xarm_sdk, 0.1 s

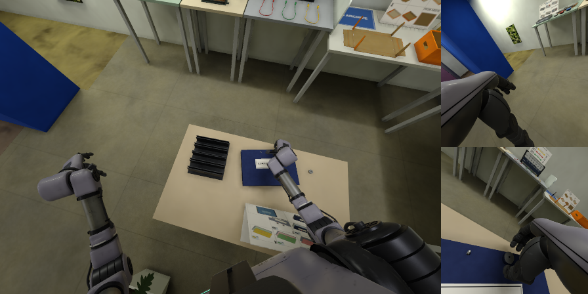R 376 -446 844, -1 0 -100, 72 -69 -1, 38, tips 15 20 124, 23 73 125, 5 74 125, -11 40 66, -27 38 59. L 575 432 1047, 14 -6 -99, -92 -39 -10, 96, tips 15 12 123, 26 -105 124, 5 -106 125, -16 -106 122, -40 -102 103. Base. Camera 212 -21 1702, 34 -13 -93, -37 -93 0
right.set_servo_cartesian([375.9, -445.8, 843.5, -179.7, 0.5, 46.2])
right.set_gripper_position(337)
right.move_thumb(15.3, 20.3, 124.0)
right.move_index(22.9, 73.3, 125.2)
right.move_middle(5.0, 73.6, 125.0)
right.move_ring(-11.3, 39.9, 65.9)
right.move_little(-27.0, 37.6, 59.3)
left.set_servo_cartesian([575.1, 432.2, 1047.1, -174.0, -6.2, -67.7])
left.set_gripper_position(850)
left.move_thumb(15.0, 12.0, 123.1)
left.move_index(25.9, -105.5, 124.4)
left.move_middle(5.0, -106.2, 125.3)
left.move_ring(-16.1, -106.3, 121.7)
left.move_little(-39.7, -102.0, 103.2)
base.move(0.0, 0.0, 0.0)

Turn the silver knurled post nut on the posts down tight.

right.set_servo_cartesian([376.2, -446.9, 844.4, -180.1, 0.0, 73.5])
right.set_gripper_position(335)
right.move_thumb(15.2, 19.9, 124.5)
right.move_index(22.6, 73.0, 125.3)
right.move_middle(5.0, 73.1, 125.4)
right.move_ring(-11.3, 40.0, 66.4)
right.move_little(-27.3, 37.5, 59.4)
left.set_servo_cartesian([575.5, 431.9, 1047.4, -173.9, -6.2, -67.7])
left.move_thumb(15.0, 11.9, 123.1)
left.move_index(25.9, -105.4, 124.4)
